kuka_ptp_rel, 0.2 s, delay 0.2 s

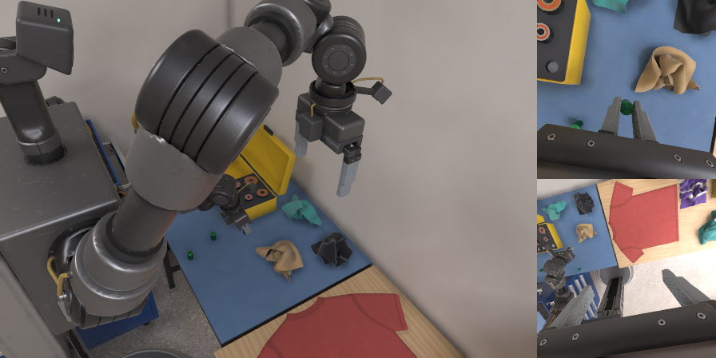R joints 161 22 -138 95 -80 61 140, 446 -281 656, 0 0 -100, 0 -100 0, 110. L joints 12 -1 -22 105 -19 -98 37, 504 102 109, 34 -2 -94, -6 -100 0, 19. Torso joints 845. Base. Camera 88 -672 1072, 41 64 -65, 85 -52 3

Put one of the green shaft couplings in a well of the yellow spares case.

L: PTP_REL {A1 0.16, A2 -0.66, A3 6.80, A4 -0.30, A5 -0.07, A6 0.31, A7 -6.45}
L: GRIP(15.8)
